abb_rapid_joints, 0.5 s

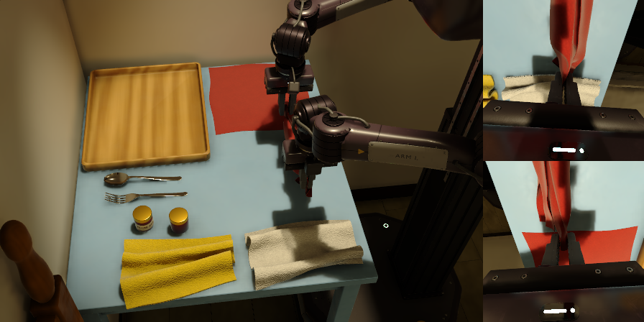R joints -17 11 -9 102 -50 -79 -28, 316 -162 102, 0 0 -100, 100 0 0, 12. L joints -8 11 -25 97 -52 -82 -12, 313 77 104, -1 0 -100, -100 1 1, 3. Torso joints 944. Base. Camera 548 810 1039, -8 -65 -75, -99 12 0
T_ROB_R: MoveAbsJ [-16.9,11.4,-9.5,102.3,-50.0,-79.5,-27.9], vmax, fine, tool0;
T_ROB_R: g_MoveTo 12.4;
T_ROB_L: MoveAbsJ [-8.4,10.9,-25.4,97.2,-52.4,-81.9,-11.5], vmax, fine, tool0;
T_ROB_L: g_MoveTo 3.3;
Set_torso [943.8];
Set_base [0.0,0.0,0.0];

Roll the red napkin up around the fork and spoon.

T_ROB_R: MoveAbsJ [-13.6,7.6,-6.5,100.3,-52.2,-82.6,-29.7], vmax, fine, tool0;
T_ROB_R: g_MoveTo 9.7;
T_ROB_L: MoveAbsJ [-5.8,7.7,-22.2,95.0,-54.0,-83.9,-13.6], vmax, fine, tool0;
T_ROB_L: g_MoveTo 4.1;
Set_base [0.1,0.1,0.0];
